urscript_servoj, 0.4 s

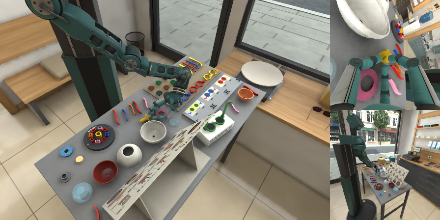R joints -93 38 35 -47 -99 -155, 189 320 31, 34 -84 -42, -74 -52 43, 19, tips 0 -18 153, 15 9 152, -15 9 152. Torso joints 731. Base. Camera 798 328 759, -65 6 -75, 8 100 1
servoj([-1.6179, 0.6632, 0.6128, -0.8185, -1.7269, -2.7129])
rq_move(222)
set_thumb([0.000, -0.018, 0.153])
set_index([0.015, 0.009, 0.152])
set_middle([-0.015, 0.009, 0.152])
set_torso([0.731])
set_base([0.000, 0.000, 0.0000])

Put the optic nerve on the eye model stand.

servoj([-1.6119, 0.6263, 0.6657, -0.8221, -1.7337, -2.7278])
set_thumb([0.000, -0.018, 0.152])
set_index([0.016, 0.009, 0.152])
set_middle([-0.016, 0.009, 0.152])
